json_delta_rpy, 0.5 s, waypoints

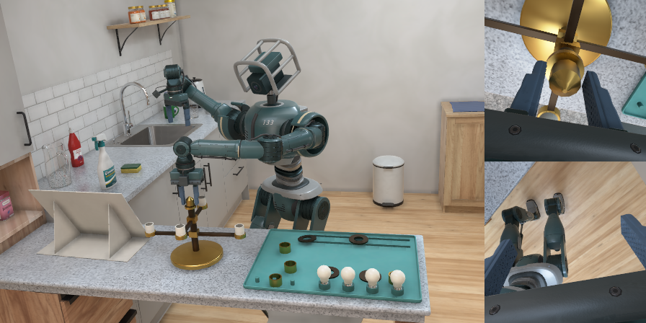R 330 -261 437, 0 0 -100, 0 -100 0, 110. L 553 57 229, 0 -2 -100, -56 83 -1, 39. Base. Camera 1530 1430 920, -64 -70 -32, -72 69 -9

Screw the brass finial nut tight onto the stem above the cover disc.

{"right": {"position": {"x": 0.3, "y": 0.0, "z": -0.2}}, "left": {"position": {"x": -0.1, "y": 0.0, "z": 0.0}, "rotation": {"roll": 0.6, "pitch": 0.5, "yaw": 66.7}}, "base": {"forward": -0.1, "left": 0.2, "turn_left": 0.0}}
